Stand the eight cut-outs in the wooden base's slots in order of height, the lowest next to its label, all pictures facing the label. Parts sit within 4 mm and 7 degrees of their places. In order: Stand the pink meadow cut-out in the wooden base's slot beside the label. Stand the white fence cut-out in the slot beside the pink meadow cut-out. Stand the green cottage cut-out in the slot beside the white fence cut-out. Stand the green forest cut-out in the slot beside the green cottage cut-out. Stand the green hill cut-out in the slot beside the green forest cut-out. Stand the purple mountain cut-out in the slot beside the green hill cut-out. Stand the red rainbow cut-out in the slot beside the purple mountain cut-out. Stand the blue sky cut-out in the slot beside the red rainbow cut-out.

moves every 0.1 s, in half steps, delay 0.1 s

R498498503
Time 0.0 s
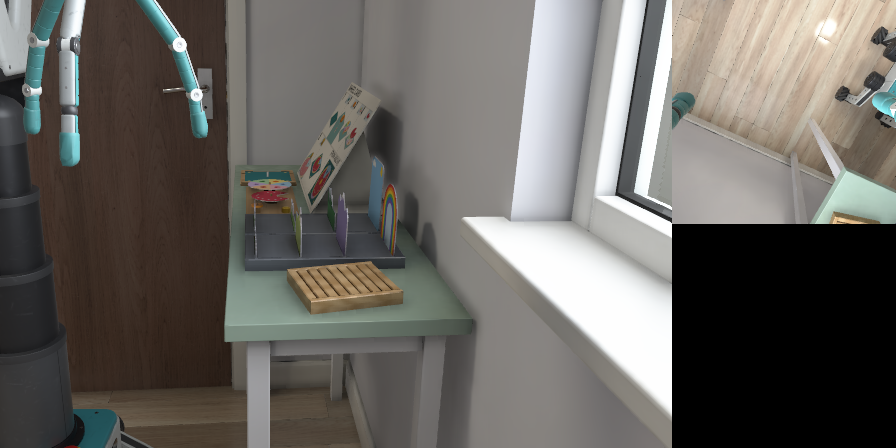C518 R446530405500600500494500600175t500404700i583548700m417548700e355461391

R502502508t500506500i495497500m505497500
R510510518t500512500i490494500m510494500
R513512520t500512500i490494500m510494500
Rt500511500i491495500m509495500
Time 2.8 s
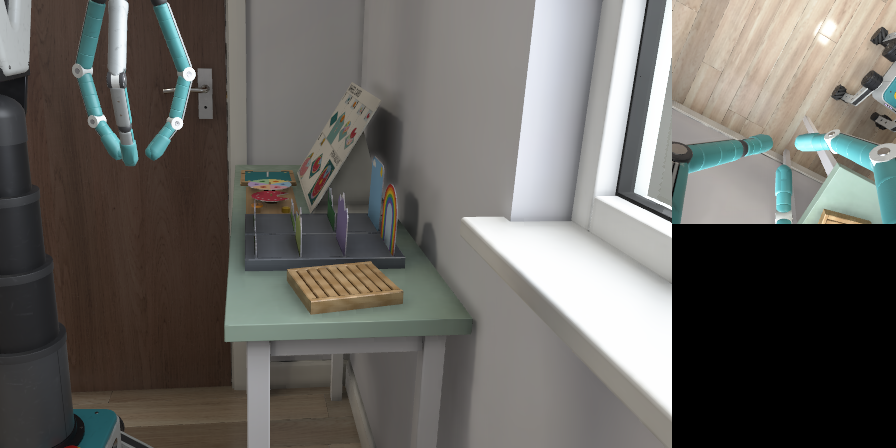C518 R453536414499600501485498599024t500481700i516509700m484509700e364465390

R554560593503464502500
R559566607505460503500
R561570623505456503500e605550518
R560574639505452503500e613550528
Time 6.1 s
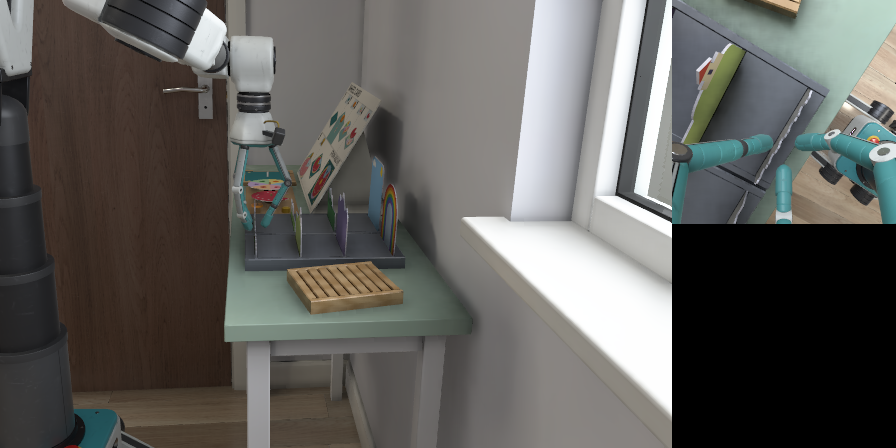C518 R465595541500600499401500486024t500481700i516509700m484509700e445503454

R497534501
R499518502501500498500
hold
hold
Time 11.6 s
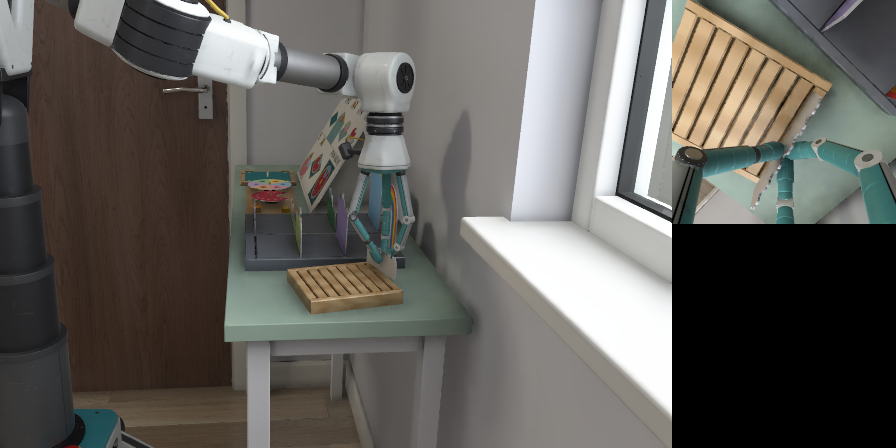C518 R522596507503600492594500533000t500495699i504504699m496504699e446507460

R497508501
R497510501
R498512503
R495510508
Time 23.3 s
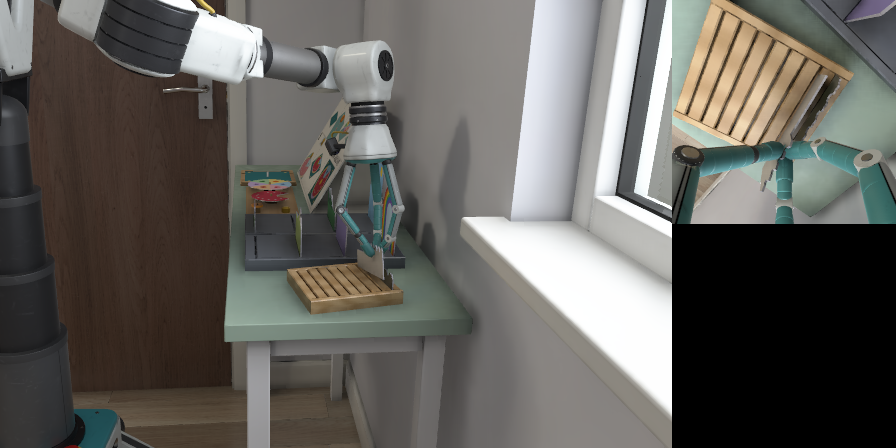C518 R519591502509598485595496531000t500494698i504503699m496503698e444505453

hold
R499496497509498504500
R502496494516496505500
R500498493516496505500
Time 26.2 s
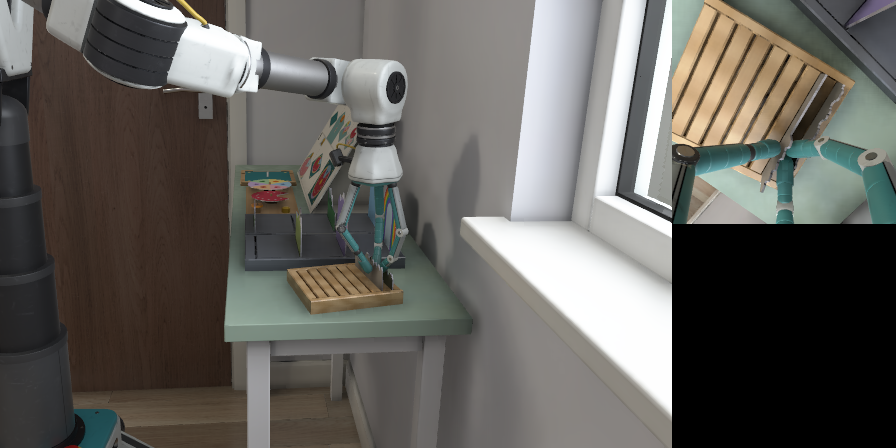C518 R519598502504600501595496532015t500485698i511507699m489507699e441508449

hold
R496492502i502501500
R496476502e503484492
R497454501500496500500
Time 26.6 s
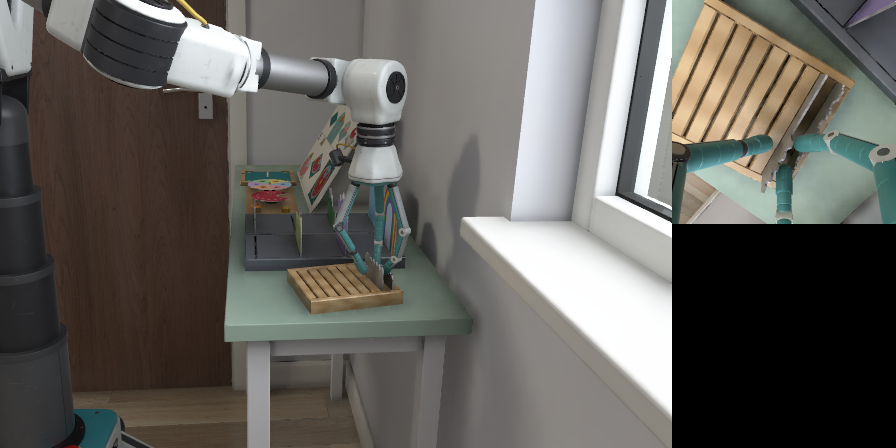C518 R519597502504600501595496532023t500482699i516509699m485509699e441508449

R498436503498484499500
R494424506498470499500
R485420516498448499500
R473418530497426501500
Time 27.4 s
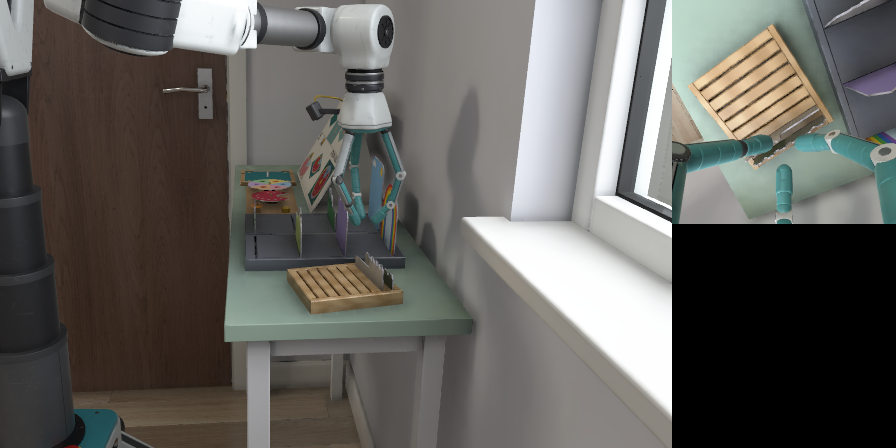C518 R511577510505600502559496580023t500482699i516509699m485509699e443497445

R411482604494398501500
R408488609496398502500
R402494615496396502500
R401498617496396502500
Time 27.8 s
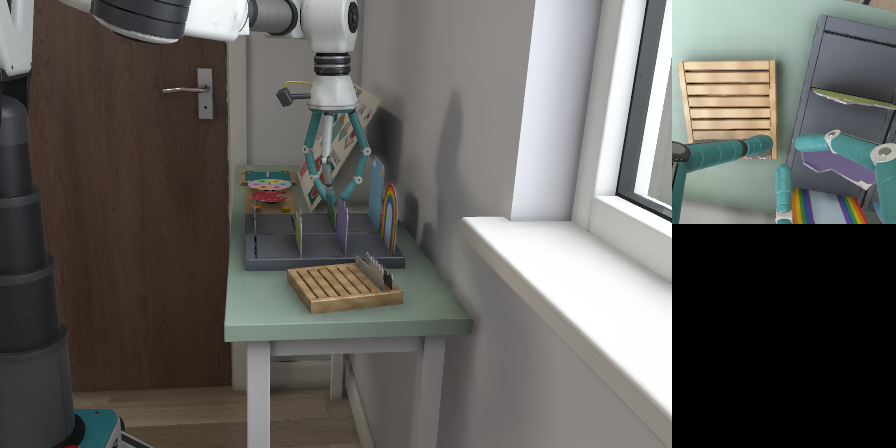C518 R497574527503600501504499600023t500482699i516509699m485509699e446496450

R399504618496396502500
R401508617498396503500
R404512612498396503500e523500572
R407514607498398503500e520498575
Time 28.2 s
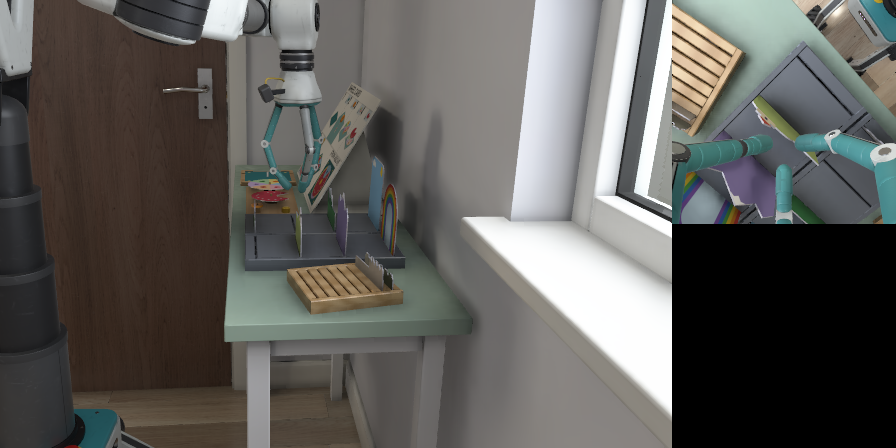C518 R481575546502600500447501585023t500482699i516509699m485509699e450497461

R414518599498398503500
R419522593499398502500
R432528580499398502500
R444532564502400501500
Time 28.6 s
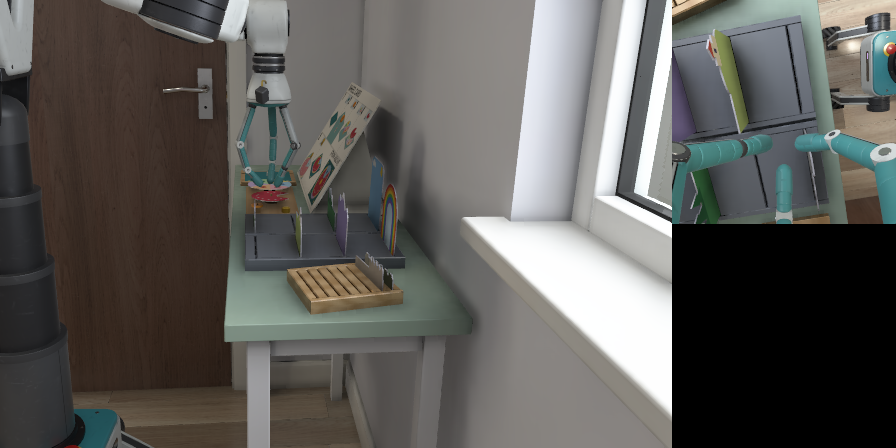C518 R467578562500600500409501541023t500482699i516509699m485509699e452497474

R463536543502412501500
R476540525502426501500
R487546513500452500500
R494552506
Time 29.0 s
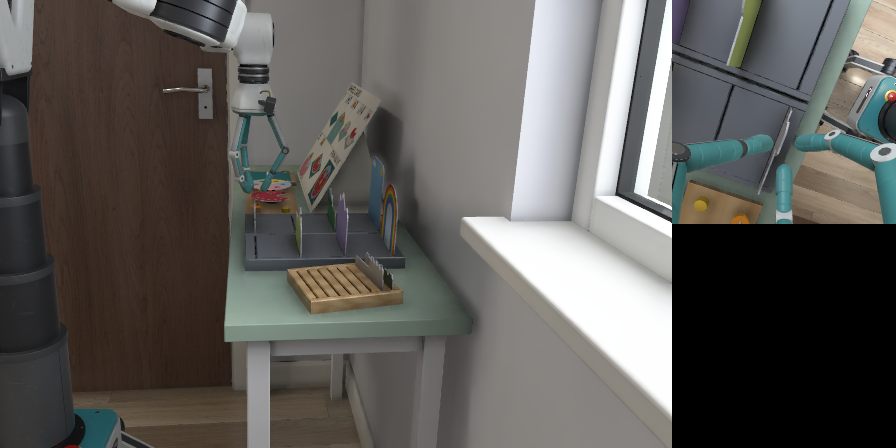C518 R461585569500600500400500494023t500482699i516509699m485509699e452498479

R496552502
R499548502
R501536503
R501524503
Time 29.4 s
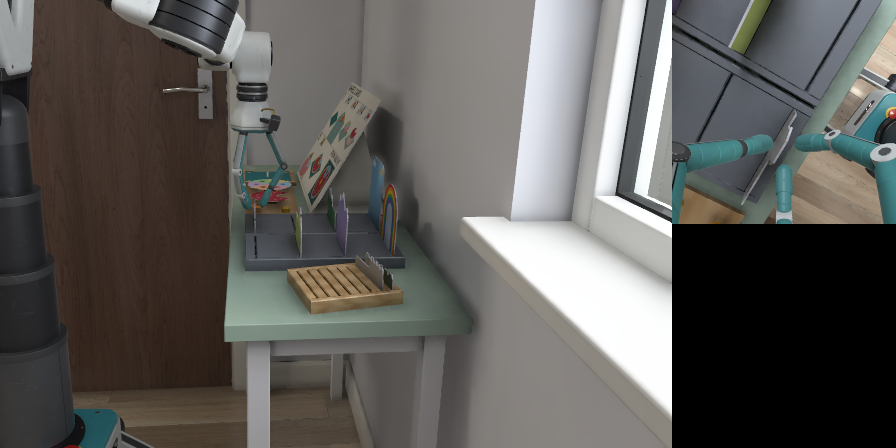C518 R461593569500600500401500487023t500482699i516509699m485509699e451502481

hold
hold
R499500502
hold
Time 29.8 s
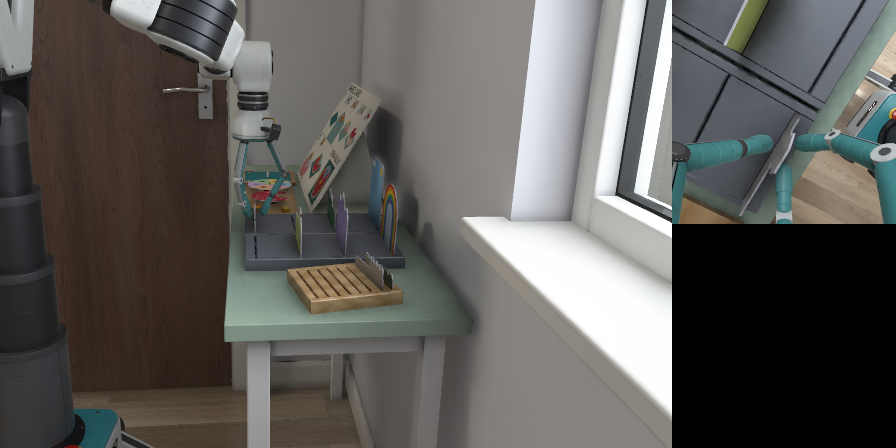C518 R461595570500600500401500487023t500482699i516509699m485509699e451503481

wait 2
Rt500501500i498499500m501499500
Rt500504500i496498500m503498500
hold
Rt500504500i496498500m503498500
Rt500504500i496498500m503498500
Ri497498500m503498500
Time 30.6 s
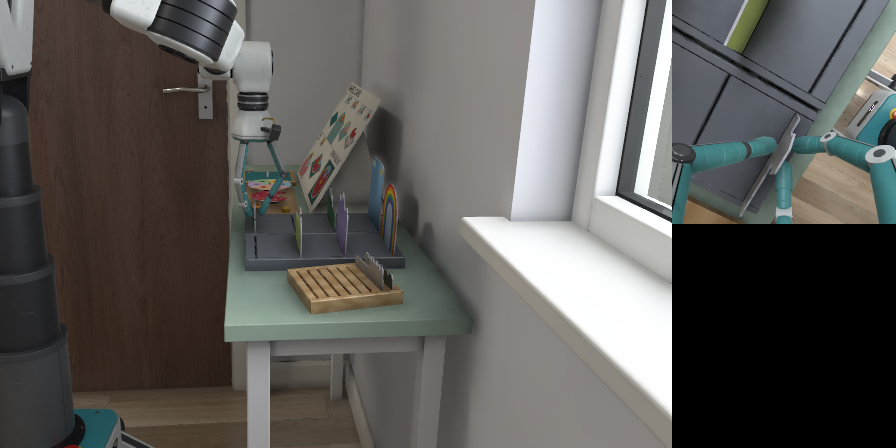C518 R461595570500600500401500487014t500487699i511507699m488507699e451503481

Rt500504500i496497500m503498500
Rt500504500m503498500
Ri496498500m503498500
Rt500499500i496498500m503498500
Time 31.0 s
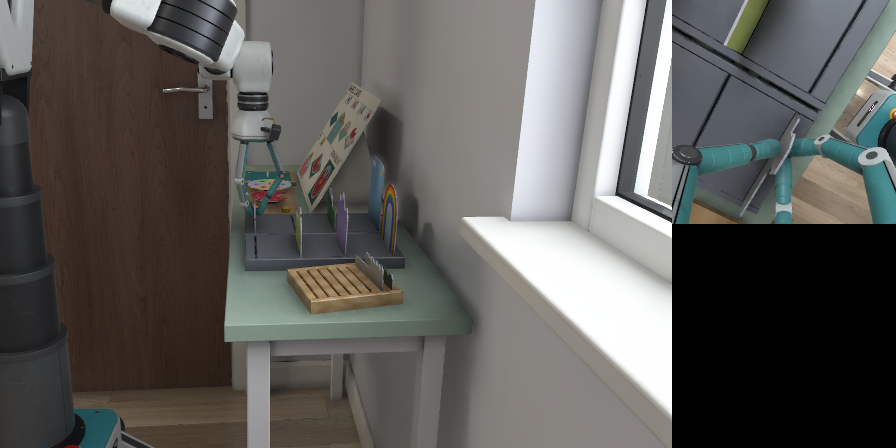C518 R461595570500600500401500487005t500491699i507504699m492504699e451503481

Ri501500500m504498500
R499490502t500499500m504498500
R499480502m504498500
R499466502t500508498i488493496m509495496
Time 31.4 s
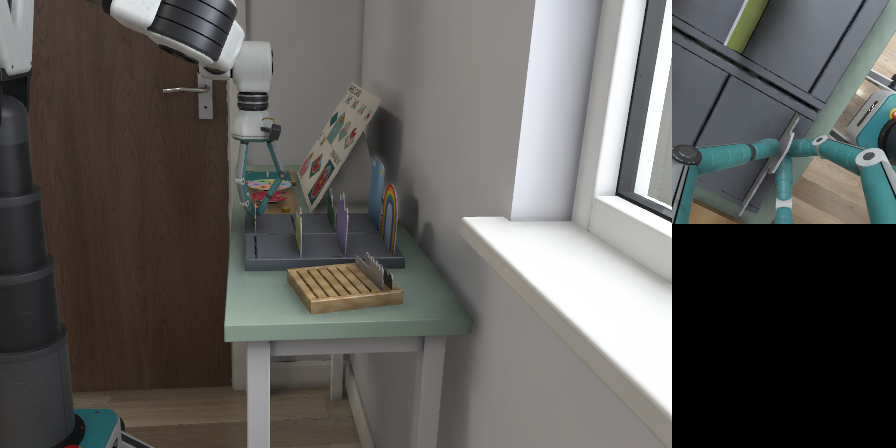C518 R461595570500600500401500487004t500489699i507504700m495503700e451503481

R497456501500502500500t500516494i478488490m518489490
R498446499500514500500t500521490i471484485m525485485
R500440496500532500500t500520491e508474488
R507434485500556500500e507474478
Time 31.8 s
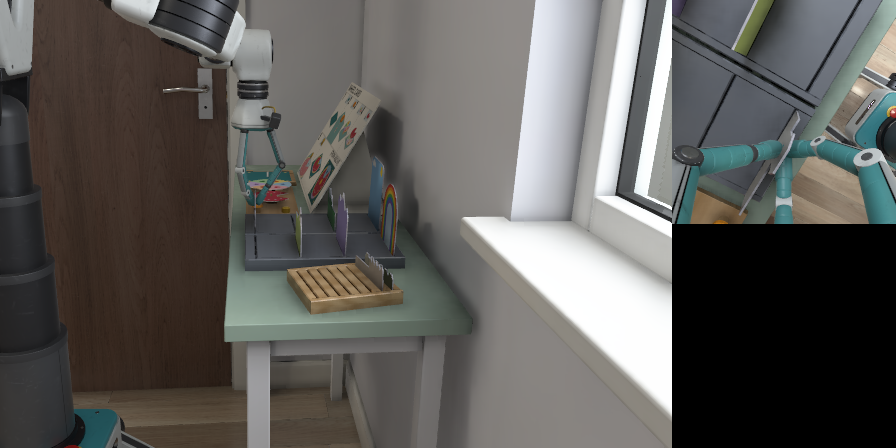C518 R461588569500600500400500491000t500493698i504502699m497502699e452499479

R515430474498576499500
R523434458497590501500
R533438442497596501500
R540446428497600498500
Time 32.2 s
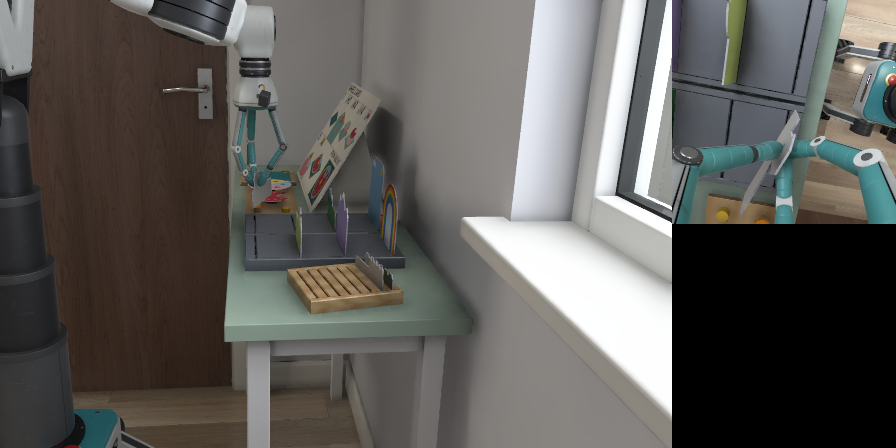C518 R464577564500600500406500533000t500493698i504502699m497502699e453496473

R547450416495602497500
R552456409495602497500
R557460406495602497500
R559468402494602494500e482484431
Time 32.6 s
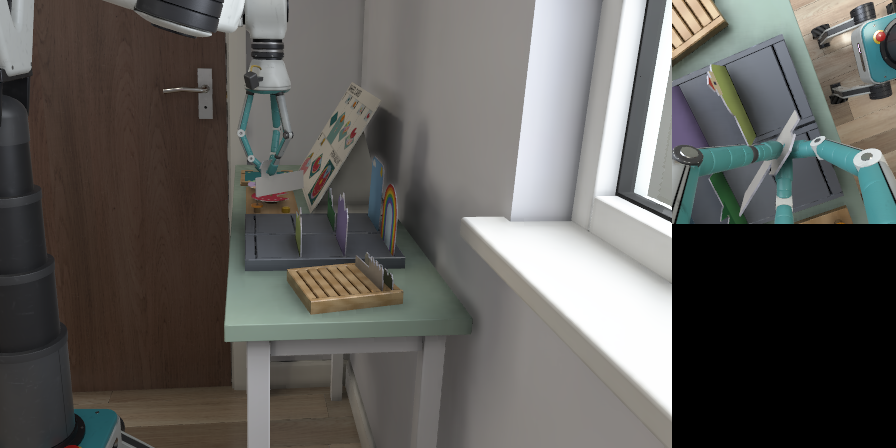C518 R472569550501600498439502579000t500493698i504502699m497502699e451494461

R561472399494602494500e481484433
R564478398494602491500e481486438
R565484399494602491500
R566494405495602490500
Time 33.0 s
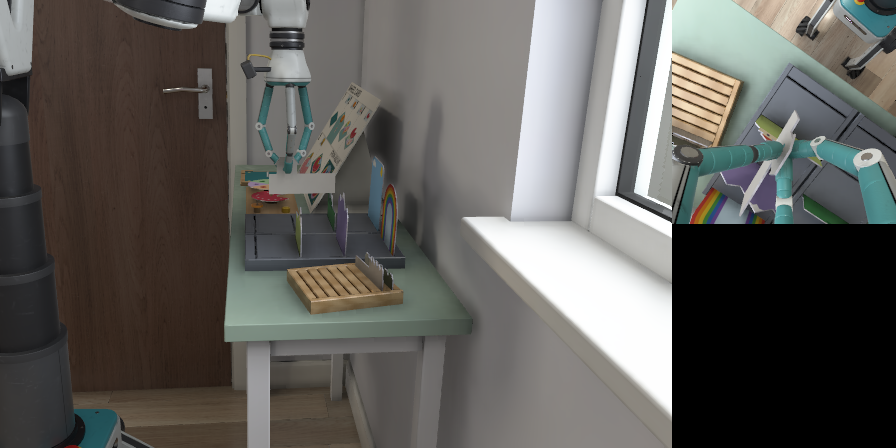C518 R483565533502600494494506600000t500493698i504502699m497502699e448492451

R566504409497602491500
R566518417498602489500
R568530425498600489500
R568552439499600487500
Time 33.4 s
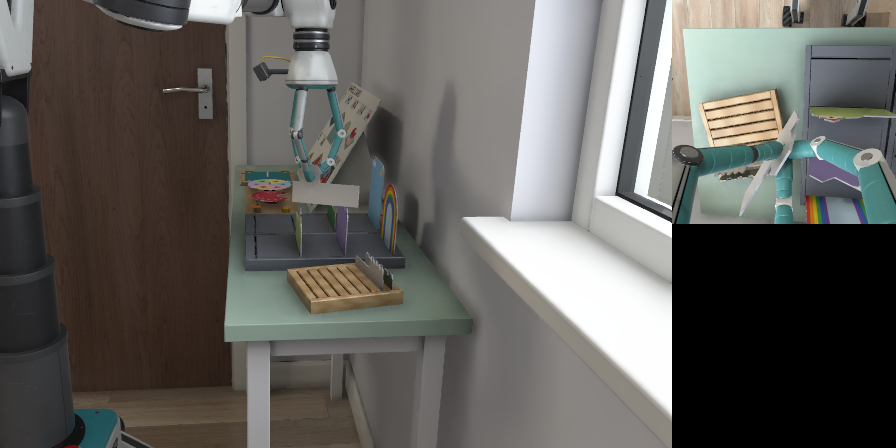C518 R495566518503600491550507586000t500493698i504502699m497502699e445494446

R567572455500596488500e493536510
R561590475500584488500e496542524
R553596492501568491500
R541588503500548493500
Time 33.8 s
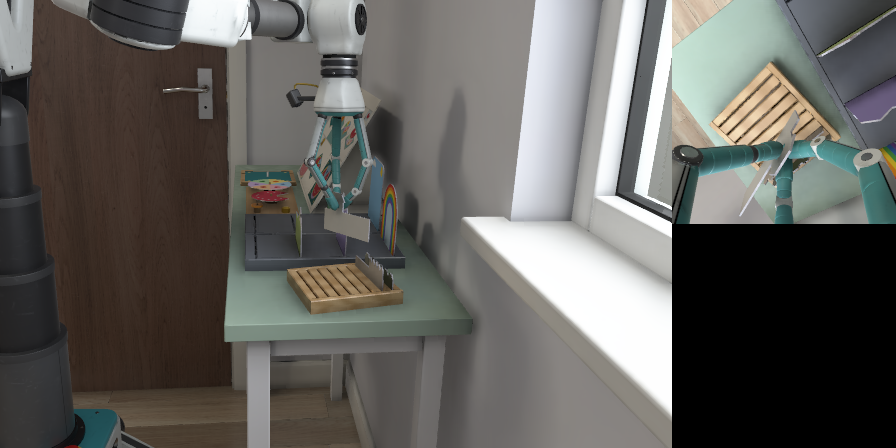C518 R506579511503599489587503549000t500493698i504502699m497502699e444500449

R529570507500530496500
R516544505500516496500
hold
hold
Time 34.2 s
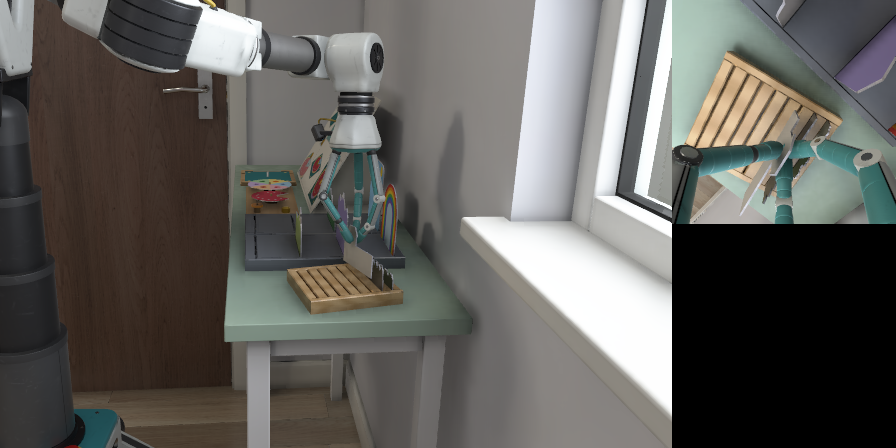C518 R511590511503599489594501533000t500493698i504502699m497502699e444505454

hold
hold
R497498501503498495500
R494498501504498491500
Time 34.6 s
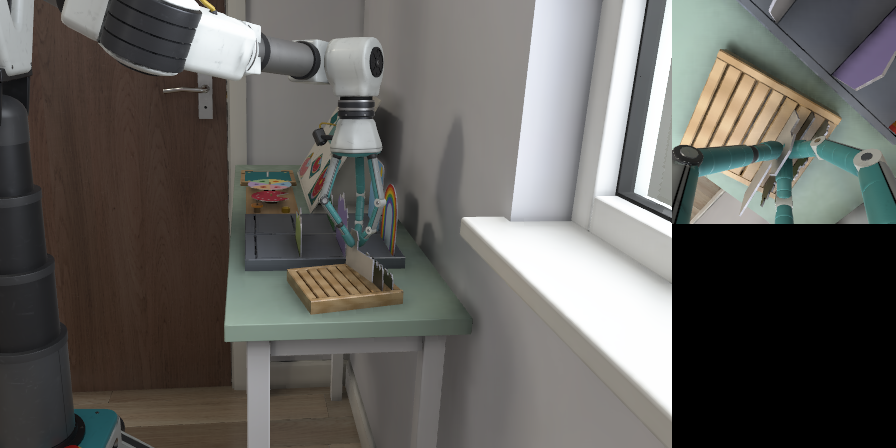C518 R511590511504599489595500532000t500493698i504502699m497502699e444505453

hold
R496500502503500495500
R498504503
R499508502
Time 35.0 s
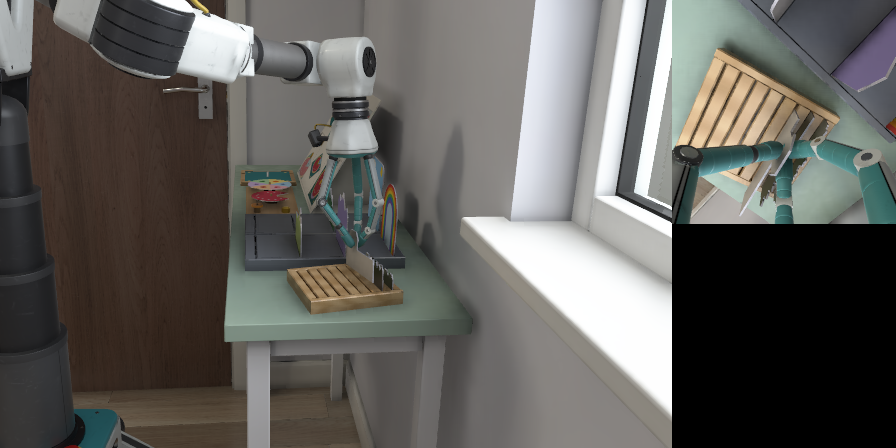C518 R511591511508599492594496533000t500493698i504502699m497502699e443506451

R497510501
R496512502
R496510507
R495506511t500519492
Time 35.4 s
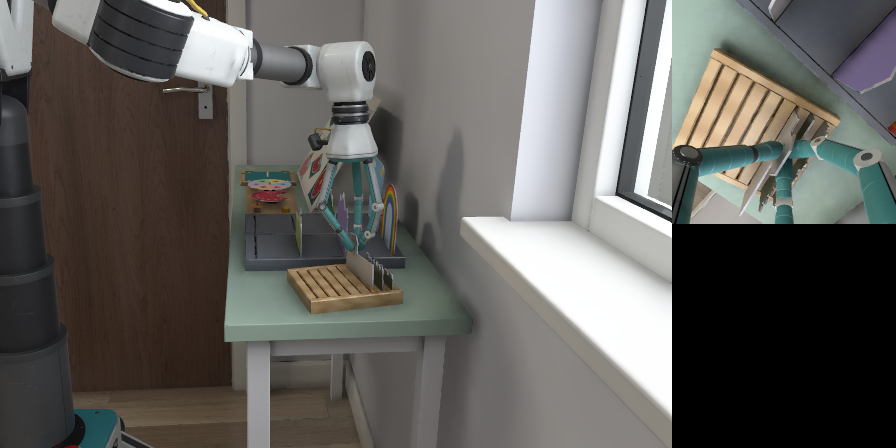C518 R511593511508599492594495533000t500493698i504502699m497502699e442507451

R497504508504500500500
R499506502511500502500
R499506494512500503500
R501506491512500503500
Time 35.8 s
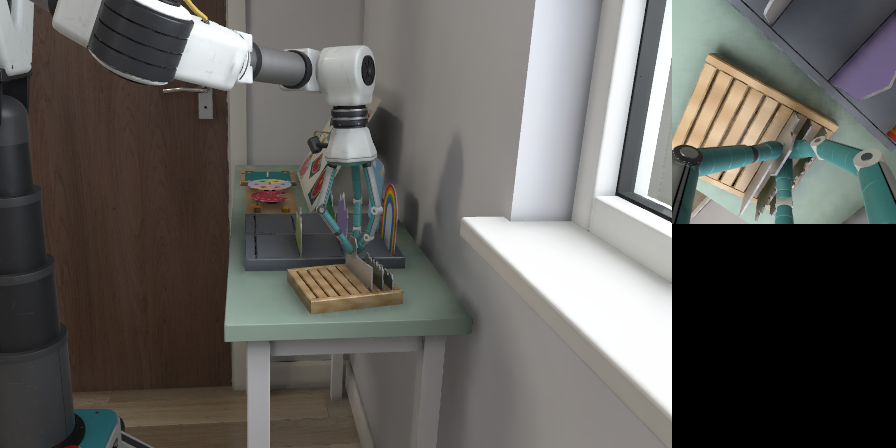C518 R511594512507600495594495533000t500493698i504502699m497502699e442508450

R500506493509500504500
R499506497506500502500
R497504501
hold
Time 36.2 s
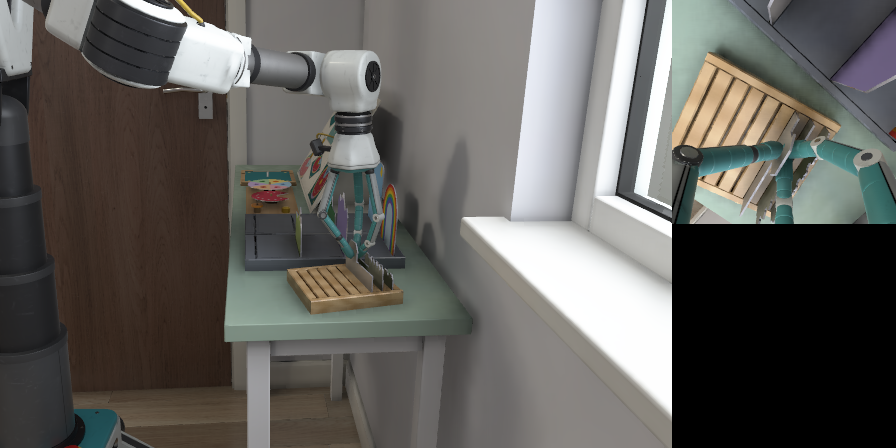C518 R511596511505600500594495532000t500493698i504502699m497502699e441508449

hold
hold
Rt500515494i479488490m519489490
Rt500505498i493496497m507496497
Rt500499500i501500500m499500500
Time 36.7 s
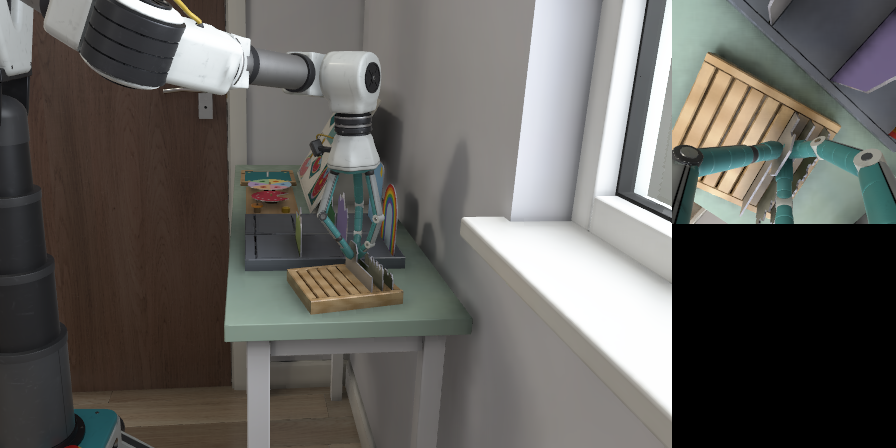C518 R511596511505600501594495532000t500492698i504503699m496502699e441508449

Rt500499500i501500500m499500500
Rt500499500i501501500m499501500
Rt500498500i501501500m499501500
Rt500494500i506503500m494503500
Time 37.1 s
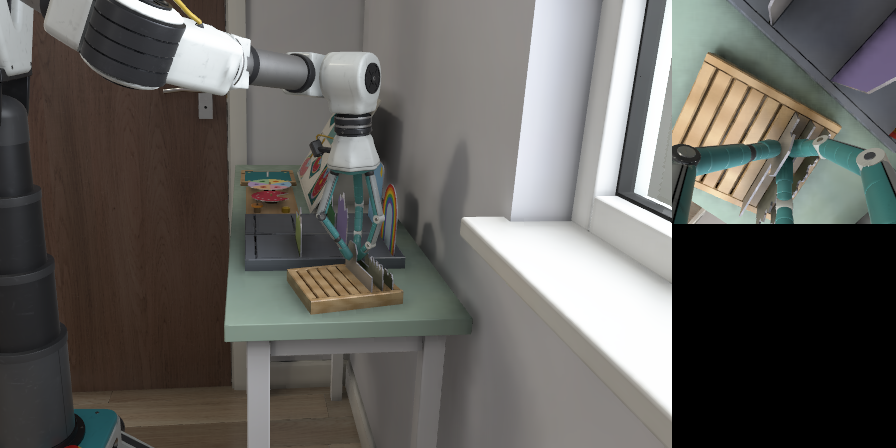C518 R511596511505600501594495532004t500490698i507504699m495504699e441509449

Rt500490501i509505500m488506500
Rt500493501m491505500
Rt500498501
R499492502m499500500
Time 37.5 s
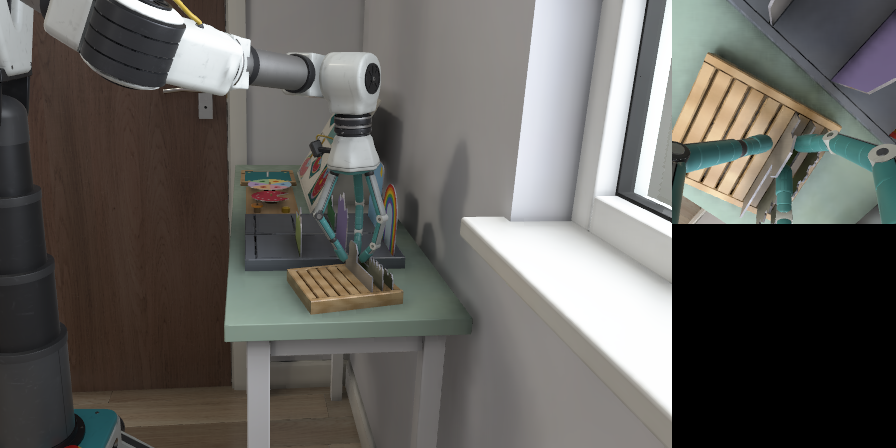C518 R511596511505600501594495532024t500481699i515509699m484509699e441509449

R499470502
R499444502498498499500e508470488
R498422503498490499500
R497410505498476499500
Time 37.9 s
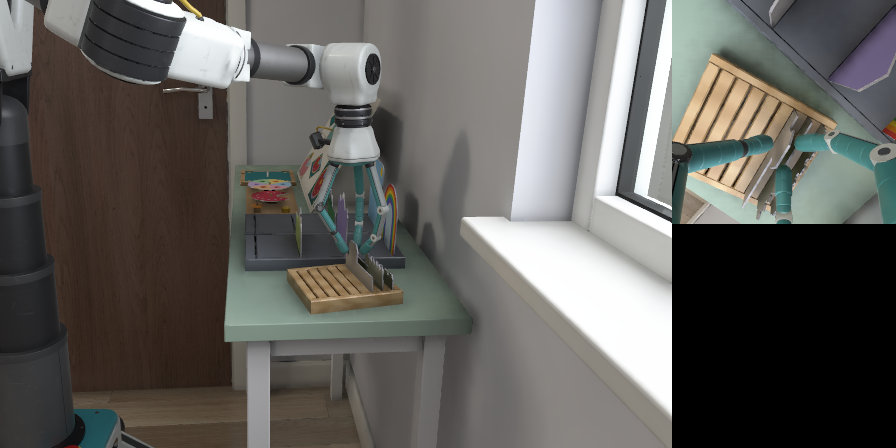C518 R511587511506600500593494535024t500482699i516509699m484509699e441505447

R496400514497454501500
R493396529497432501500
R491404551494414501500
R488422571493404503500
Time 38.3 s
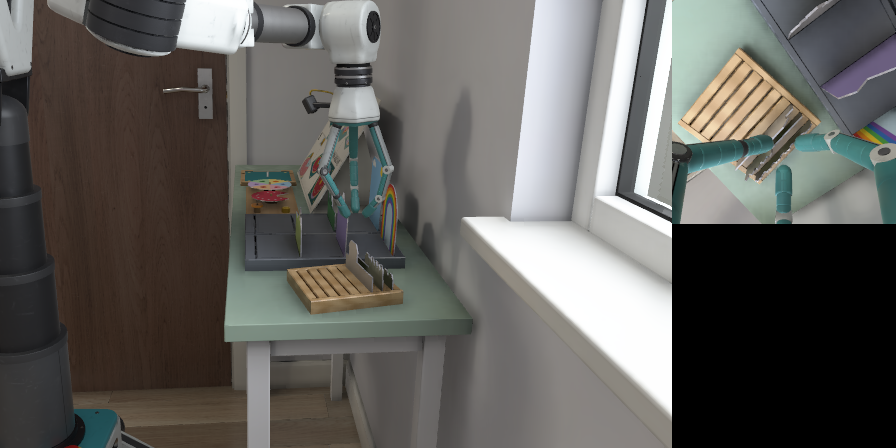C518 R510573515506600501578495563024t500482699i516509699m484509699e444497447

R484444590493398503500
R483462603493396503500e534468565
R480478616494394501500
R478490622496394502500
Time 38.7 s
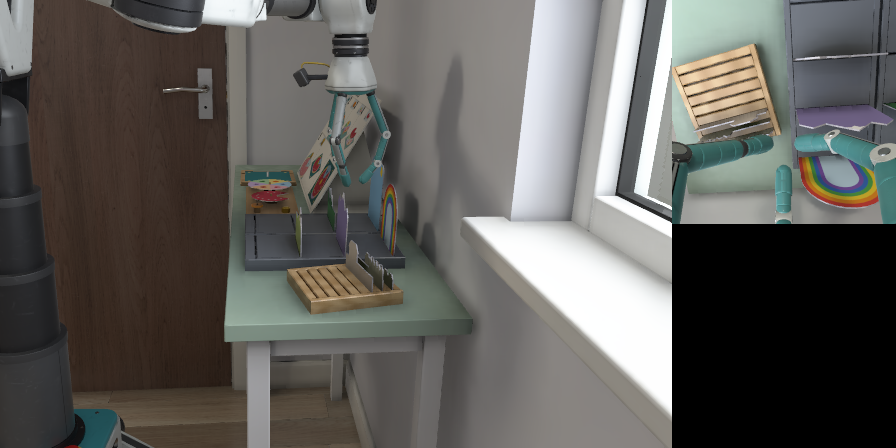C518 R508566531504600500530499596024t500482699i516509699m484509699e450492457

R478498629496394502500
R479506632496394502500
R478512633496396502500
R476518632498396503500
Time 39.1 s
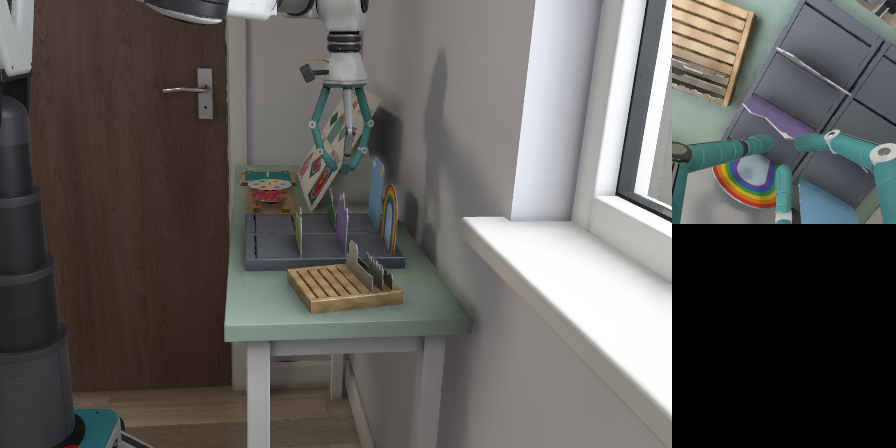C518 R504567555502600500463501593024t500482699i516509699m484509699e454491474

R478522629498394503500e507496614
R479524625499394502500e501498613
R480528616499394502500e494498608
R481532607502394501500e490504603
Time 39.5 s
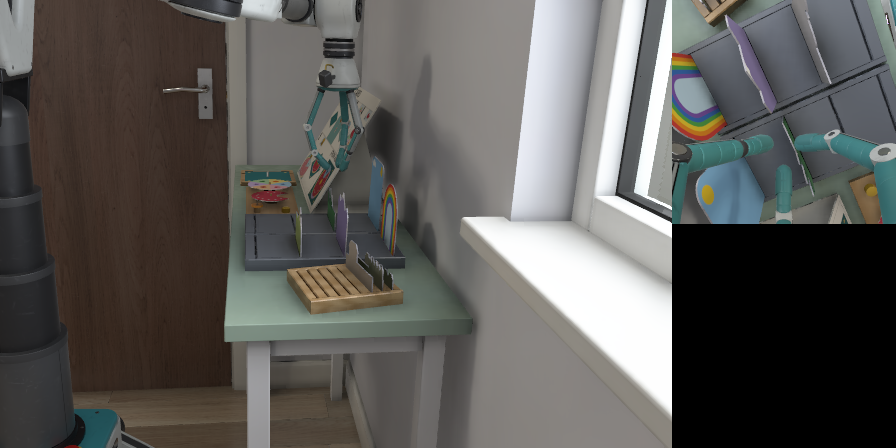C518 R501572575500600500417500555024t500482699i516509699m484509699e455490493

R484536590500396500500e486508591
R486538572500398500500e485512578
R489542550500410500500e485514560
R492544531500426500500
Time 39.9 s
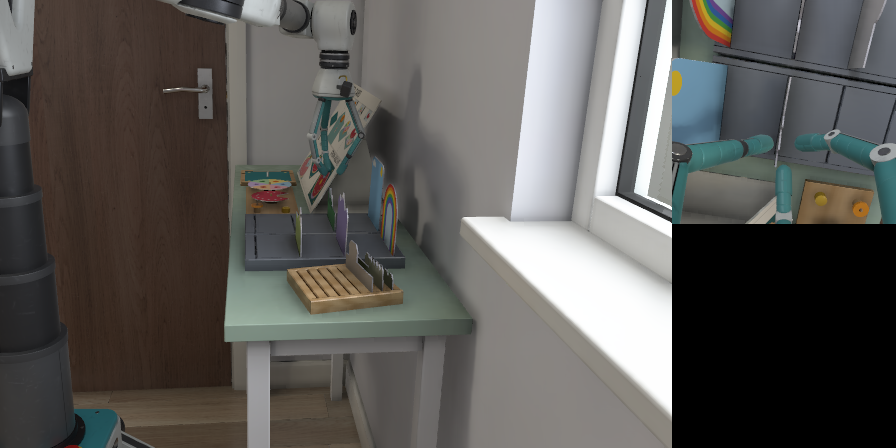C518 R499578585500600499400500508024t500482699i516509699m484509699e452492507

R495550516501452498500
R497556505501474498500
R498558503
R497556501
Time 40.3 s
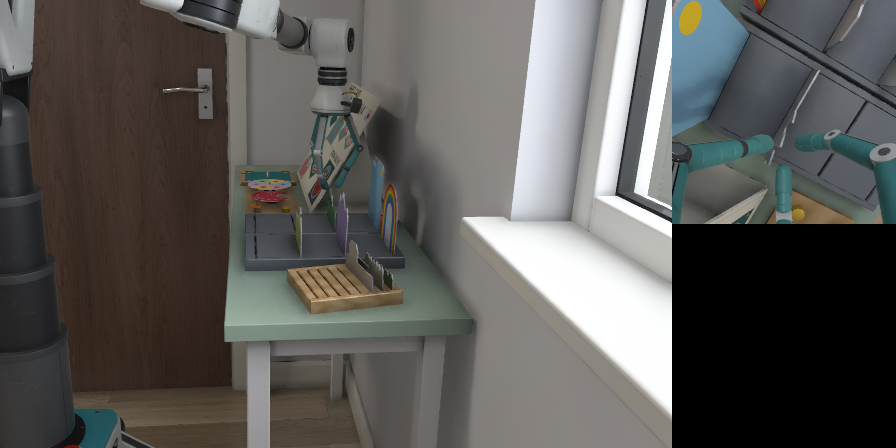C518 R499587587500600500401500487024t500482699i516509699m484509699e450496511

R499548502
R497538501
R499526502
R501516503
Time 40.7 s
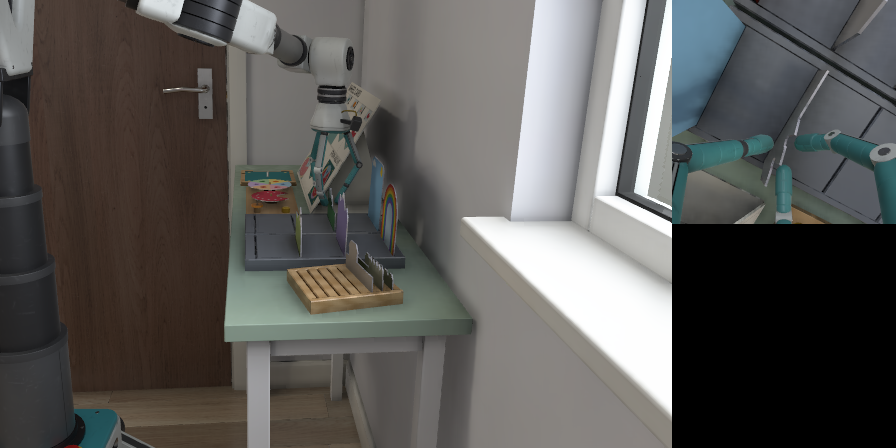C518 R499594587500600500401500487024t500482699i516509699m484509699e449500513

hold
hold
hold
hold
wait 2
